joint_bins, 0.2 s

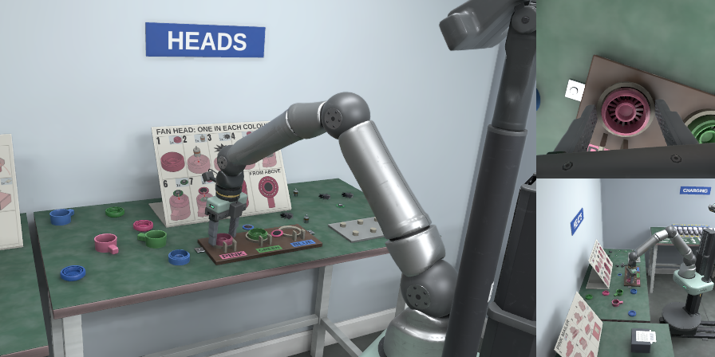R joints 5 34 2 91 -1 50 -1, 622 -40 33, 11 -1 -99, -4 -100 0, 66. Torso joints 381. Base. Camera -229 933 644, 56 -76 -32, -79 -61 6

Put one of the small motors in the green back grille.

128 128 128 127 128 129 128 153 128 128 128 128
